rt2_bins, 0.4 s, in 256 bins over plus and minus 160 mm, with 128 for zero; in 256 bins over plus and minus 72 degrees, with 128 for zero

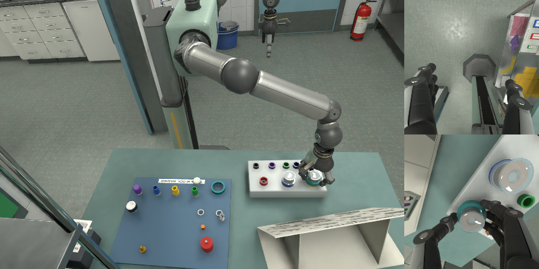R 536 -534 80, -1 4 -100, -73 69 3, 49, tips 0 -34 144, 23 25 148, 0 33 146, -23 23 147. L 380 155 236, 0 0 -100, 0 -100 0, 126, tips 0 76 145, 23 -74 147, 0 -74 147, -23 -74 147. Base. Camera 312 -1157 945, -19 68 -71, 98 14 -12

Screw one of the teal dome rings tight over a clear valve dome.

0 128 128 128 126 130 49 185 128 128 128 128 127 128 128 128 128 128 128 128 128 128 128 128 128 128 0 128 128 128 128 128 128 128 128 128 128 128 128 128 128 128
